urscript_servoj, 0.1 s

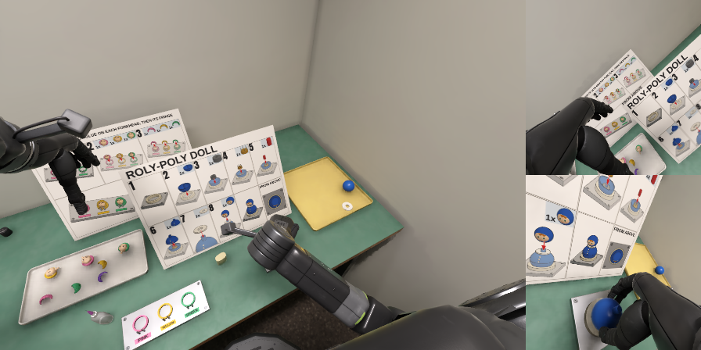R joints 3 14 -36 121 -22 -103 67, 350 -154 56, 0 0 -100, 80 -59 0, 45, tips 15 15 124, 24 75 125, 6 75 125, -10 43 56, -22 42 51. L joints 87 54 -72 124 -117 90 -114, 439 196 342, 0 0 -100, -100 0 0, 96, tips 15 12 123, 21 -106 124, 4 -106 125, -13 -107 122, -28 -104 102. Torso joints 383. Base. Camera 66 -24 674, 64 -21 -74, -32 -95 0
servoj([0.0542, 0.2489, -0.6253, 2.1088, -0.3919, -1.7933, 1.1611]) # right
rq_move(136) # right
set_thumb([0.015, 0.015, 0.124]) # right
set_index([0.024, 0.075, 0.125]) # right
set_middle([0.006, 0.075, 0.125]) # right
set_ring([-0.010, 0.043, 0.056]) # right
set_little([-0.022, 0.042, 0.051]) # right
servoj([1.5233, 0.9495, -1.2491, 2.1604, -2.0364, 1.5705, -1.9960]) # left
rq_move(0) # left
set_thumb([0.015, 0.012, 0.123]) # left
set_index([0.021, -0.106, 0.124]) # left
set_middle([0.004, -0.106, 0.125]) # left
set_ring([-0.013, -0.107, 0.122]) # left
set_little([-0.028, -0.104, 0.102]) # left
set_torso([0.383])
set_base([0.000, 0.000, 0.0000])

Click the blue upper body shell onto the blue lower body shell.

servoj([0.0550, 0.2485, -0.6251, 2.1101, -0.3913, -1.7951, 1.1599]) # right
rq_move(133) # right
set_thumb([0.015, 0.014, 0.124]) # right
set_index([0.024, 0.076, 0.125]) # right
set_middle([0.006, 0.076, 0.126]) # right
set_little([-0.021, 0.041, 0.051]) # right
set_base([0.000, 0.000, 0.0002])
